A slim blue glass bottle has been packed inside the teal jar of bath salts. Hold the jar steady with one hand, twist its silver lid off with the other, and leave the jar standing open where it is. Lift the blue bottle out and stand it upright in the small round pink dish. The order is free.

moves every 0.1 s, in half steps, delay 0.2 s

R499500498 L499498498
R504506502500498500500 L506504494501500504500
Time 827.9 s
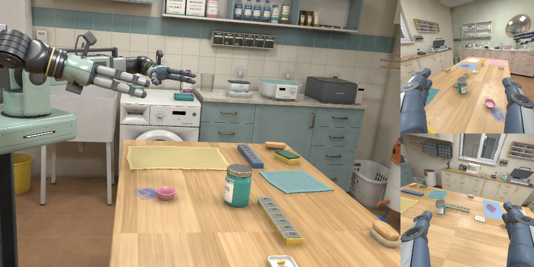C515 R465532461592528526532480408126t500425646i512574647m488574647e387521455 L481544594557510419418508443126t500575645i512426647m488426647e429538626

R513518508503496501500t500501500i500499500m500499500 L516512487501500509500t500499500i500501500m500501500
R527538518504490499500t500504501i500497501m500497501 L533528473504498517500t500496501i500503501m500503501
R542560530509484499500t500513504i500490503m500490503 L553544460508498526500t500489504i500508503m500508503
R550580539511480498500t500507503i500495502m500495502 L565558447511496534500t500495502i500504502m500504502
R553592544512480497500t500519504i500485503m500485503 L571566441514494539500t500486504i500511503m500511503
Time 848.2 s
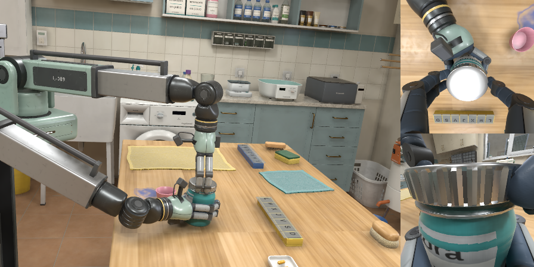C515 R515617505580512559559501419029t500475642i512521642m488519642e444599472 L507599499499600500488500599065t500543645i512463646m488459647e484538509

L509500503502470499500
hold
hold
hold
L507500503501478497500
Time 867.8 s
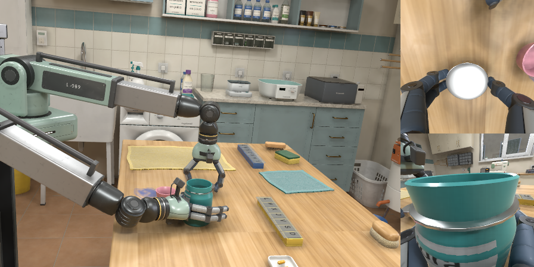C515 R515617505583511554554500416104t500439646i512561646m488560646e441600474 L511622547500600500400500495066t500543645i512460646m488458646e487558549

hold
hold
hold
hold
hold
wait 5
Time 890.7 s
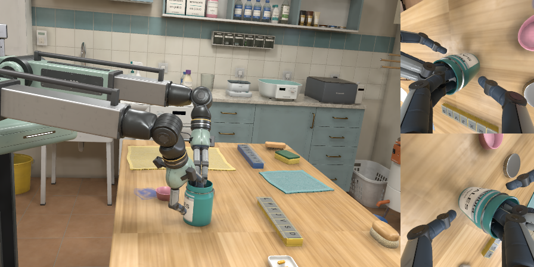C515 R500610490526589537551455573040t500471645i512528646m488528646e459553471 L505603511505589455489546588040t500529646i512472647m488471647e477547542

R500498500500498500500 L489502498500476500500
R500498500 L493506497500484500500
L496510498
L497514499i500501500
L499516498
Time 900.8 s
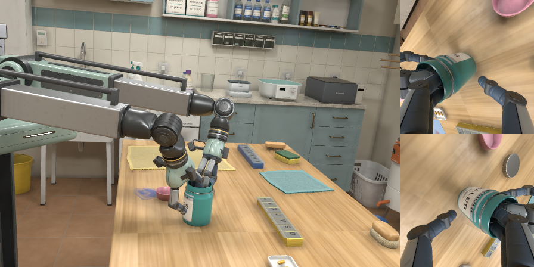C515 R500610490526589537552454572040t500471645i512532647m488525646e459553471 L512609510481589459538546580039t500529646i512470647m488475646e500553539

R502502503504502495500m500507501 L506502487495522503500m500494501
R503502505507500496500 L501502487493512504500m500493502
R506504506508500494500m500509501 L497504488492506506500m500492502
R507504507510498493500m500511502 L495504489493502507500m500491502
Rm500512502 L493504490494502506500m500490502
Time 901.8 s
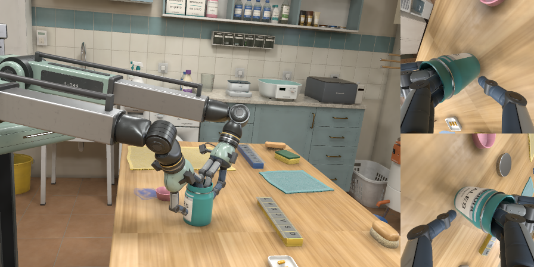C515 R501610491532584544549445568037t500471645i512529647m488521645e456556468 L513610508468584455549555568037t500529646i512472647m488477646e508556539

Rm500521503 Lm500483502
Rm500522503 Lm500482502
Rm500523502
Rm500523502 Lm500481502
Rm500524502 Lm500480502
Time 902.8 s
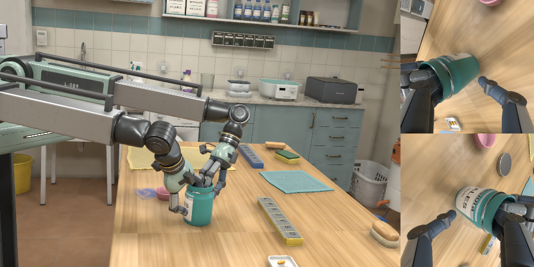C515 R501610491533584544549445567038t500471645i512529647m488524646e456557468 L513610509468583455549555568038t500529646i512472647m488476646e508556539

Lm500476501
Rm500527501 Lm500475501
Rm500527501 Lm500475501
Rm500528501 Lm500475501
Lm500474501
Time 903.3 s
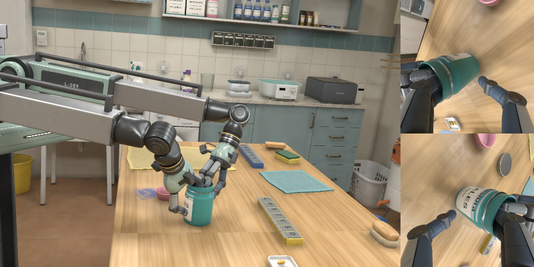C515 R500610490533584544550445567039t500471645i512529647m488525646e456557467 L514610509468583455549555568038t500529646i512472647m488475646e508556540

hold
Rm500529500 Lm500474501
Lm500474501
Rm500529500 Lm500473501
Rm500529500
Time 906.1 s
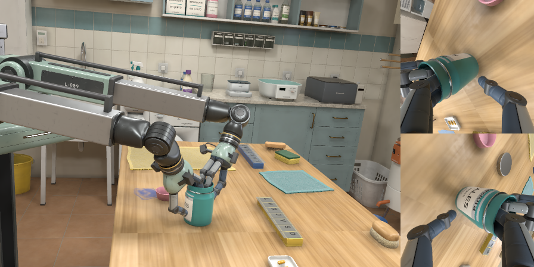C515 R500611490533583544550445567040t500471645i512529647m488528647e456557467 L514610509468583455548555568039t500529646i512471647m488473647e509556540

hold
Lm500469500
hold
hold
Rm500527500
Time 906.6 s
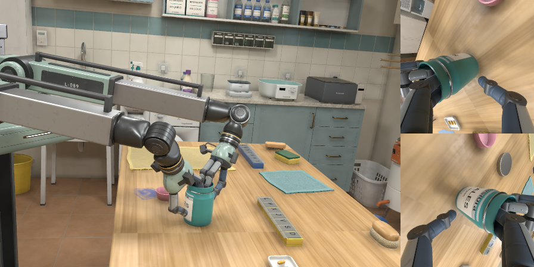C515 R500611490533583544550445567040t500471645i512529647m488528647e456557467 L514610509468583455548555568039t500529646i512472646m488473647e509556540

hold
hold
hold
Rm500527500
Li500500501
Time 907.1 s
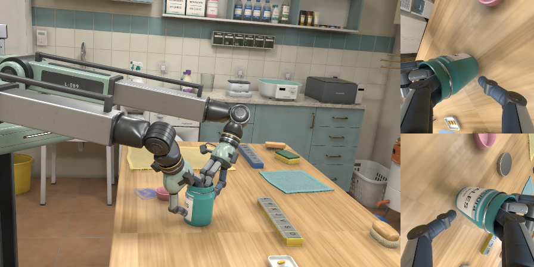C515 R500611490533583544550445567040t500471645i512529647m488528647e456557467 L514610509468583455548555568039t500529646i512472646m488473647e509556540

hold
Lm500468500
Rm500527500 Li500501500
hold
hold
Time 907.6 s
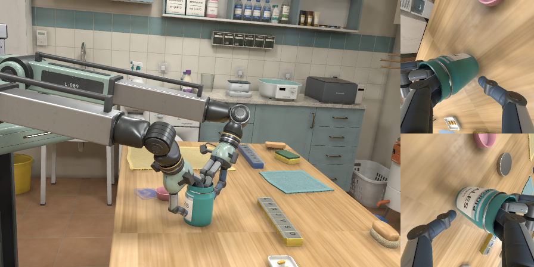C515 R500610490533583544550445567040t500471645i512529647m488528647e456557467 L514610509468583455548555568040t500529646i512471647m488473647e509556540

Li500502499
hold
hold
hold
hold
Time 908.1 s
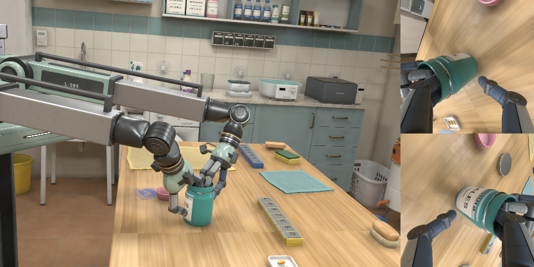C515 R500610490533583544550445567040t500471645i512529647m488527647e456557467 L514610509468583455548555568039t500529646i512472646m488472647e508556540

Rm500527501
hold
hold
hold
hold
hold
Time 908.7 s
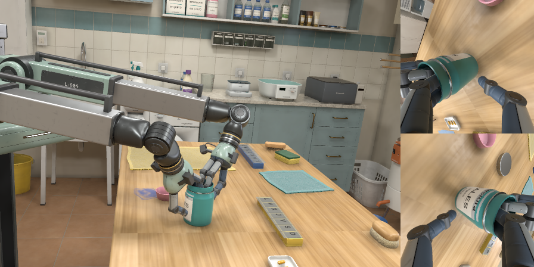C515 R500610490533583544550445567040t500471645i512529647m488527647e456557467 L514610509468583455548555568039t500529646i512472646m488472647e508556540

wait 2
Rm500528501
hold
Li500501500
hold
Li500501500
Li500501500
Li500501500
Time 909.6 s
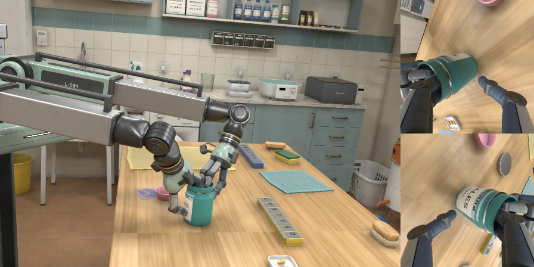C515 R500610490533583544550445567040t500471645i512529647m488528647e456557467 L514610509468583455548555568039t500529646i512472647m488472647e508556540

Li500501500
Li500501500
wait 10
Lm500469499
hold
hold
hold
hold
hold
hold
hold
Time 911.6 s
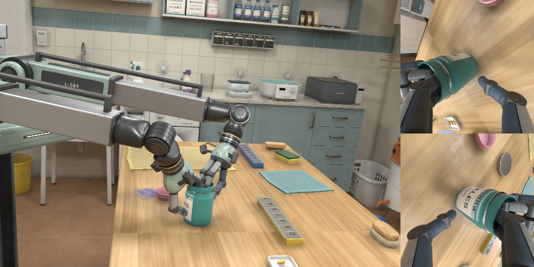C515 R500610490533583544550445567040t500471645i512529647m488528647e456557467 L514610509468583455548555568040t500529646i512472647m488472647e509556540

Li500501500m500470500
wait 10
Li500501499
Rm500527500
hold
Li500501500
hold
hold
hold
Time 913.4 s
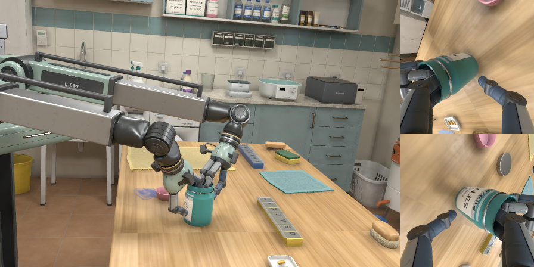C515 R500610490533583544550445567040t500471645i512529647m488527647e456557467 L514610509468583455548555568039t500529646i512472646m488472647e508556540

hold
hold
Lm500470501
Li500501501
hold
Lm500471500
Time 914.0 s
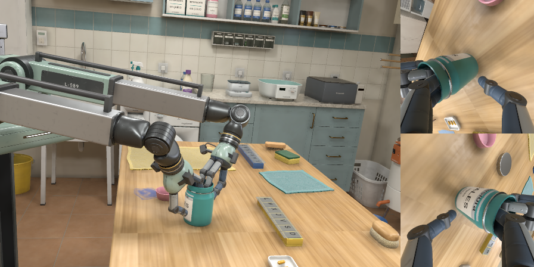C515 R500610490533583544550445567040t500471645i512529647m488527647e456557467 L514610509468583455548555568040t500529646i512472646m488472647e509556540

Li500502500
hold
Rm500528501
hold
Li500503499
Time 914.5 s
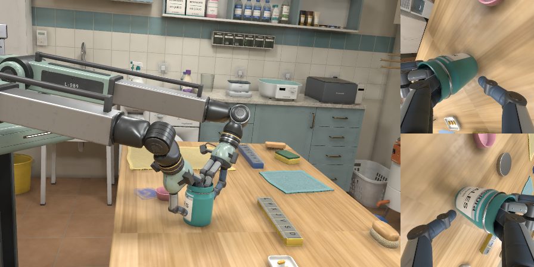C515 R500610490533583544550445567040t500471645i512529647m488527647e456557467 L514610509468584455548555568040t500529646i512471647m488472647e508556540

hold
hold
Lm500472500
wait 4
Li500501500
hold
hold
Rm500529500 L490498485
R506496513 L490496485
R506494513 L490492485
R506490513 L490490485
R504488514 L488488486
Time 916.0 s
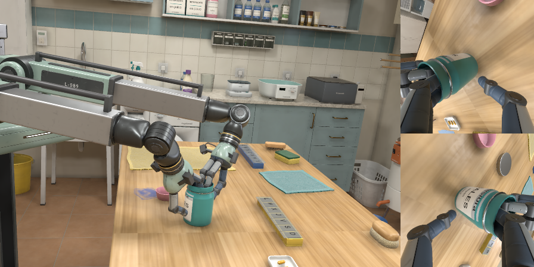C515 R500610490533583544550445567040t500471645i512529647m488528647e456557467 L514610509468584455548555568039t500529646i512472647m488472647e509556540

R504486514 L488486486m500472500
R506488516 L488488486i500499500m500473499
R506492516498498501500 L490490485
hold
R506496513
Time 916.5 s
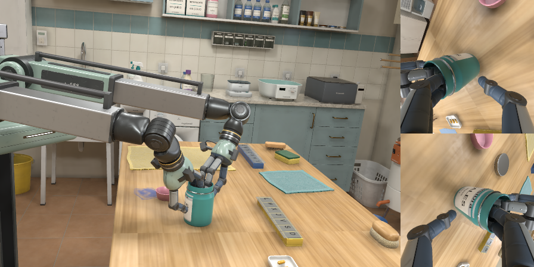C515 R500608490533583544550445567040t500471645i512529647m488528647e455555467 L514608509468583455549555568039t500529646i512473647m488472647e508554540

hold
hold
hold
Lm500472501
hold
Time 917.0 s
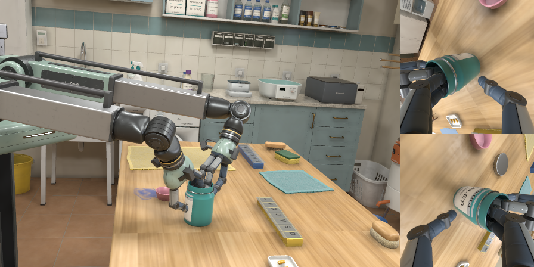C515 R501607490533583544550445567040t500471645i512529647m488528647e456554467 L514607509468583455548555568039t500529646i512472647m488472646e509554540

hold
Rm500529501
hold
hold
Rm500528500
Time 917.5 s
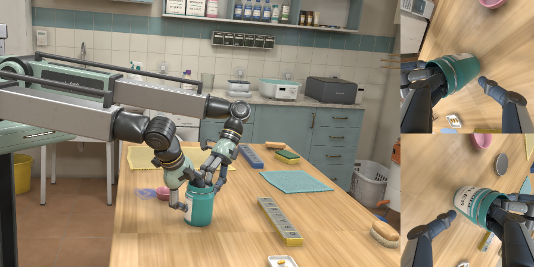C515 R501607490533583544550445567040t500471645i512529647m488528647e456554467 L514607509468583455548555568039t500529646i512472647m488472646e509554540

hold
Rm500527500
hold
L488498486
R504494517 L488494486
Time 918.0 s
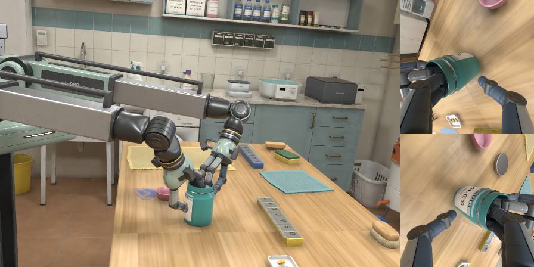C515 R501607490533583544550445567040t500471645i512529647m488529648e456554467 L514607509468583455548555568039t500529646i512472647m488472646e509554540

R504490517m500526499 L488490486
R504482517 L488484486m500473501
R501478516 L487478487
R499474517m500527500 L485472488
R498470518 L483468489
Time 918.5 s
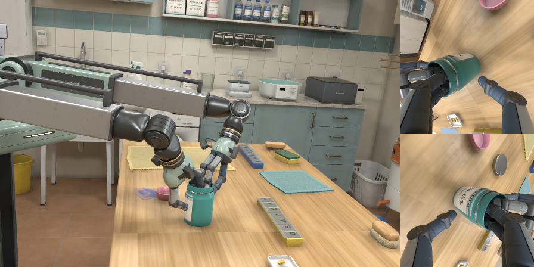C515 R500605490533583544550445567040t500471645i512529647m488527647e455552467 L514606509468583455549555568040t500529646i512472647m488472647e508552540

R498468518 L483466489m500474501
R498464518 L483462489
R498458518 L483458489
R499454517 L485452488
R501450516 L487448487m500474501
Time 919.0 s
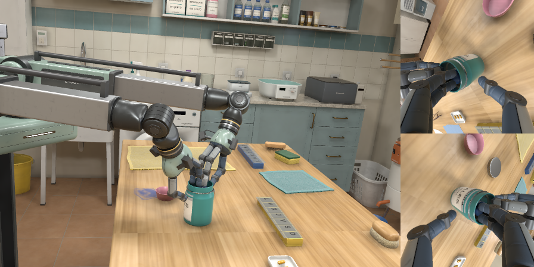C515 R499599491533583544550445567040t500471645i512529647m488527647e454547468 L512599510468583455549555568040t500529646i512472647m488472647e507547541

R503446515 L490446485
R504446514 L490444485
R504446514 L490444485
R504446514m500528501 L490446485
R504454514 L490454485
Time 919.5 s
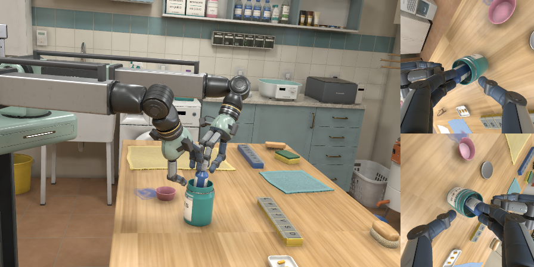C515 R498588491533583544550445567040t500471645i512529647m488527647e453538468 L512588510468583455549555568040t500529646i512472647m488472647e506538541

R504466514 L490464485
R504478514 L490478485m500474500
L490488485
hold
hold
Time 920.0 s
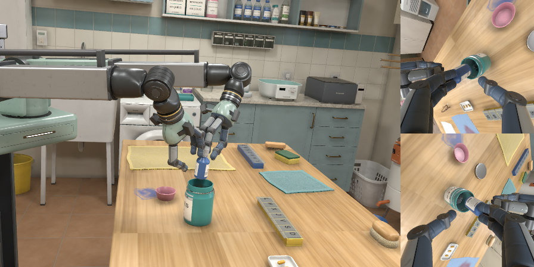C515 R498579491533583544550445567040t500471645i512529647m488528647e453530468 L512579510468583455549555568039t500529646i512472647m488472647e506530541

Rm500526500
Lm500475500
R502498518 L486498490502502499500
R498498523498494501500 L481498496
R490498536498492501500 L471498510502498499500
R480498549498488501500 L461498524502494499500
R472498559498486501500 L451498538502492499500m500474500
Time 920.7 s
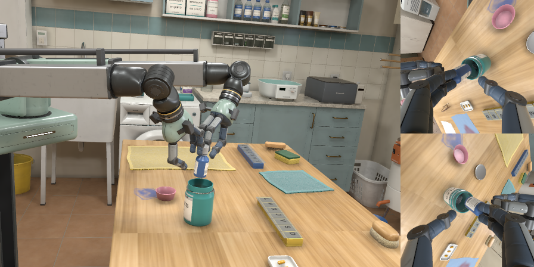C515 R497579493532583545549445567040t500471645i512529647m488528647e453530469 L510579512468583454547555569039t500529646i512472647m488473647e505530543

R468498567498484501500 L445498544502490499500
R466498571498484501500 L443498548502490499500
R466500571498484501500 L443498548502490499500
R464500569498482501500 L443498548503490498500m500474500
R463500570498482501500 L443500548504490499500
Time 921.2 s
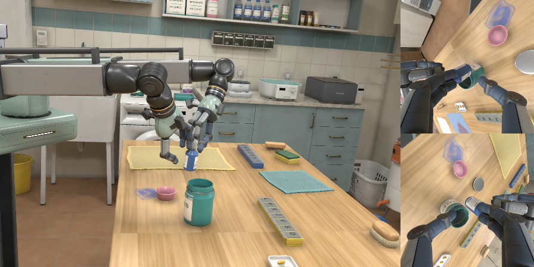C515 R490579503529583547543445571040t500471645i512529647m488528647e449530476 L502579524473583451541556572039t500529646i512472647m488473647e495530553

R464498572498482501500m500525500 L443500548503490501500m500473500
R464498572498484501500 L446500548503490501500
R466500568500484500500m500526501 L446502545502490499500
R468506564500484500500m500526501 L450506540502492499500m500472500
R473518554498486501500 L458518531502494499500
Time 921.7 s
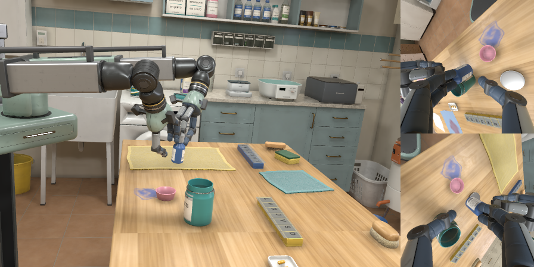C515 R482579516523584550535445576040t500471645i512529647m488527647e443530486 L491579538478583449533555577039t500529646i512472647m488473647e481530565

R483536543 L469536516
R491552530498494501500 L481550503504500499500
R499562520m500527501 L488560493
R500564514 L492564488
R502564513 L493566486
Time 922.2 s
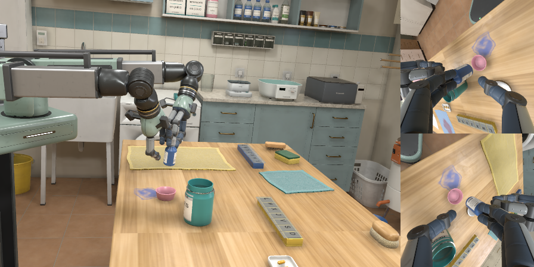C515 R477588524520583551530445578039t500471645i512529647m488527647e440537492 L485587545481583448528555578039t500529646i512472647m488473646e472537574

R502556513 L494556484m500471500
R502542513m500528501 L494542484
R502526513 L493526486
hold
hold
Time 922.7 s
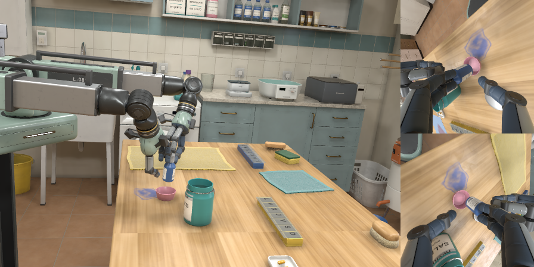C515 R477599524520583552530445578039t500471645i512529647m488527647e440547492 L485599545481583448528555579039t500529646i512472647m488473646e472546573

Rm500529501 L496500486
hold
Lm500471501
hold
R502500513 L494500484m500470501
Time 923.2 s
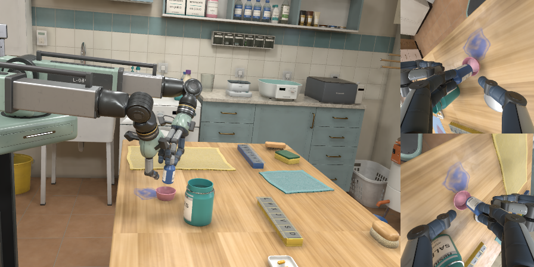C515 R477600524520583551530445578040t500471645i512529647m488527647e439547492 L485599546481584448528555579039t500529646i512472647m488473646e472547574

R502502511 L493502483
R501508509 L491508479
R499514506m500529500 L490512478
R497518507 L487518477
R497522507 L487522477
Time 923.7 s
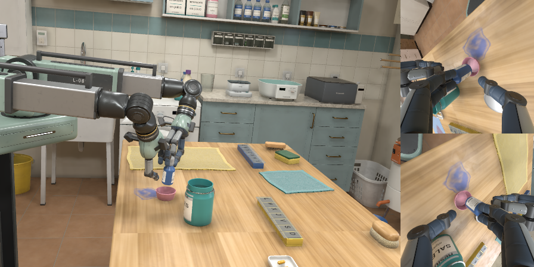C515 R477601523520583552530445578040t500471645i512529647m488527647e439548491 L485601545481584448528555579039t500529646i512472647m488472647e471548573

R498526508 L491524479m500471500
R501528512 L492526481
R502526513 L493526483
R502524513 L492524484
R502520513 L494520484
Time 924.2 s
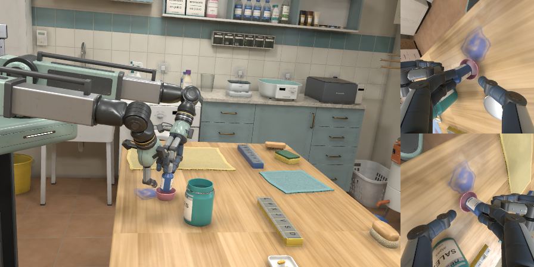C515 R476606522520583552530445578040t500471645i512529647m488527647e439552491 L484606544481584449528555579040t500529646i512472647m488472647e471551572

R502516513 L494516484m500472500
R503512515 L494512484
R503510515 L493508486
R502506513 L493506486
R502504511 L494504487
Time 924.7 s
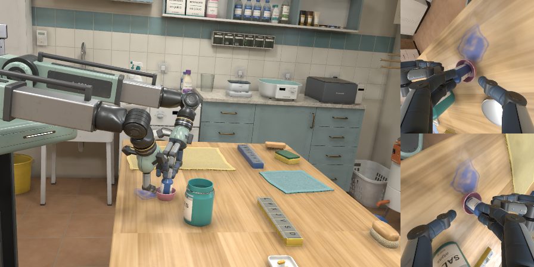C515 R476610522520583552530445578040t500471645i512529647m488527647e439556491 L484610544481584448528555579040t500529646i512472647m488472647e471555572

R500502507 L495500489
R499500506 L497500492
R498500504 L497498495m500473500
R499500503m500526499 L498498497
R499500503m500523499 L499498498m500477500
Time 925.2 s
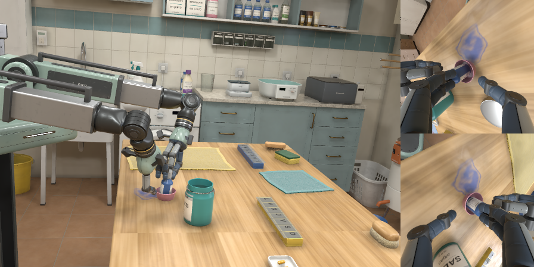C515 R476611521520583552530445578042t500471645i512529647m488531648e438557490 L484611544481584449528555579041t500529646i512472647m488469647e471556572

R501500502m500520499 L501498502m500479500
R501498502m500517499 L501498502m500482500
R501498502m500514500 L502498503m500484500
R501498502m500511500 L502498503m500488500
R500500500m500508501 Lm500491500
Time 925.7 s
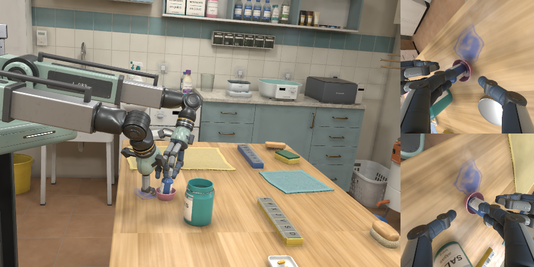C515 R476611521520583551530445578045t500471645i512529647m488538647e438557489 L485611546481584449529555579044t500529646i512472647m488462648e472556574

Rm500505501 L502498499m500494501
Rm500502501 Lm500497501
Rm500500501 Lm500499501
Rm500498500 Lm500502500
Rm500496500 Lm500504500
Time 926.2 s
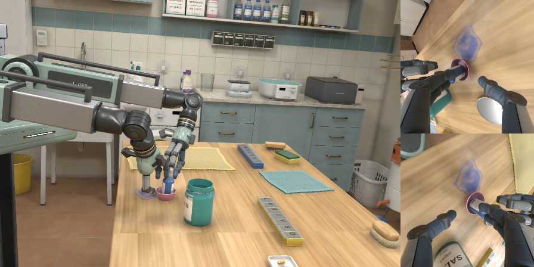C515 R476611521520584551530445578046t500471645i512529647m488539648e439557490 L486611547481584449529554579045t500529646i512472647m488461648e473556574

Rm500495500 Lm500506499
Rm500492499 Lm500508499
Rm500492499 Lm500508499
Lm500506499
hold
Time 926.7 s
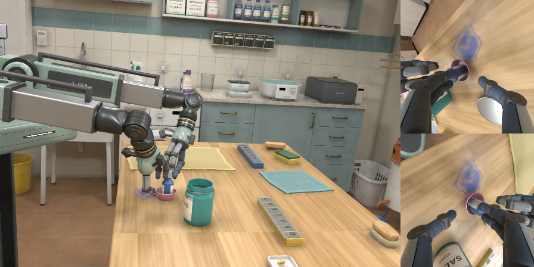C515 R476611521519584551529445578042t500471645i512529647m488531647e439557490 L486611547481584449530554579041t500529646i512472647m488468647e473556574

R498498497 L498496501
R498496494 L501496504
R497494488 L502494511
R492492481 L507492517
R490482478498500501500 L507482522
R492468477497500502500 L507466522503500498500
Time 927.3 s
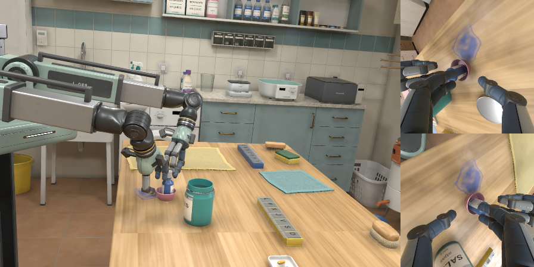C515 R475610520519584551530445578040t500471645i512529647m488529647e438556488 L486610548481584449530554579040t500529646i512472647m488472647e473555576

R493448478494500502500t500499500 L505446518506500498500t500501500i500499500m500499500
R492434481492500503500 L504428514509500496500
R494422484491500504500t500497500i500503499m500502499 L504420509509500496500t500504500i500497500m500497500
R495418489491500504500 L503416508509500496500
R496422486493506504500t500495500i500505500m500505500 L504424502509492499500t500505500i500495500m500495500
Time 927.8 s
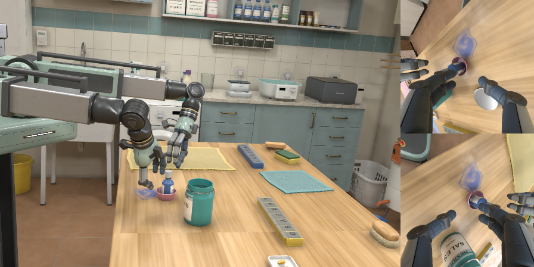C515 R473601515518586548530449580041t500470645i512529647m488529647e437545487 L488600553482586453531550581041t500529646i512471647m488471647e474544577

R496434479494516506500i500503500 L506440494508482502500
R497450466497532509500t500496500i500503500m500504500 L508462480509466506500t500505500i500494500m500494500
R498468451499552513500i500502500 L511484466508452512500t500504500m500496500
R498482439502566513500t500497500i500503500m500503500 L513498458507438514500t500506500i500494500m500494500
R497488435504576514500 L513506455504432514500m500496500
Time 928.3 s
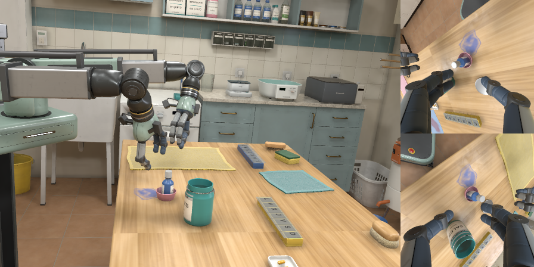C515 R473586510519589541544455578051t500465645i512533646m488533647e435533485 L489586552487589457518544588053t500536646i512465647m488465647e472533573

R495490431508580512500t500497500i500503500m500503500 L512506453503430515500t500506500i500494500m500494500
R492490431509582511500 L512506453500428514500
R492490431511582509500t500497500i500503500m500503500 L512504453497428517500t500506500i500494500m500494500
R492490431511580509500t500498500 L512504453494428516500t500504500i500496500m500496500
R491488432514580507500t500498500i500503500m500503500 L511504455492428517500t500505500i500495500m500495500
